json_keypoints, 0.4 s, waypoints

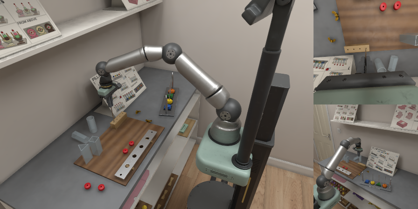R 669 108 999, 0 0 -100, -1 100 0, 4. Camera -29 874 1671, 38 -73 -57, -90 -43 -5
{"arm": {"points": [668.8, 107.8, 1118.5, 669.4, 96.2, 998.5, 669.2, 120.1, 998.5]}}

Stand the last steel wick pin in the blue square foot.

{"arm": {"points": [579.9, -8.9, 1148.1, 581.3, -18.5, 1028.1, 581.1, 1.5, 1028.2]}}
